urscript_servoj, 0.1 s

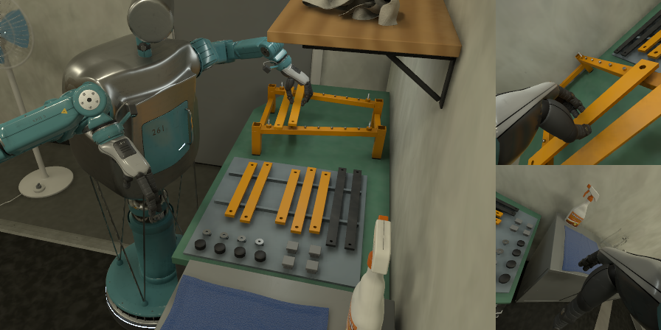R joints 151 85 -110 139 81 -90 63, 401 -340 263, 0 0 -100, 98 -21 0, 96, tips 15 -12 123, 21 106 124, 4 106 125. L joints 136 123 -112 138 61 -80 39, 341 479 140, 0 0 -100, -92 -39 0, 23, tips 16 -28 124, 24 -67 126, 6 -67 125. Torso joints 238. Base. Camera 1017 -815 852, -47 68 -57, 82 57 -1
servoj([2.6310, 1.4902, -1.9223, 2.4232, 1.4206, -1.5792, 1.1047]) # right
rq_move(0) # right
set_thumb([0.015, -0.012, 0.123]) # right
set_index([0.021, 0.106, 0.124]) # right
set_middle([0.004, 0.106, 0.125]) # right
servoj([2.3777, 2.1413, -1.9525, 2.4152, 1.0570, -1.4049, 0.6794]) # left
rq_move(193) # left
set_thumb([0.016, -0.028, 0.124]) # left
set_index([0.024, -0.067, 0.126]) # left
set_middle([0.006, -0.067, 0.125]) # left
set_torso([0.238])
set_base([0.000, 0.000, 0.0000])

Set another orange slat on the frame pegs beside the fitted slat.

servoj([2.3755, 2.1413, -1.9568, 2.4158, 1.0526, -1.4006, 0.6816]) # left
rq_move(233) # left
set_thumb([0.018, -0.051, 0.117]) # left
set_index([0.022, -0.054, 0.121]) # left
set_middle([0.006, -0.056, 0.121]) # left
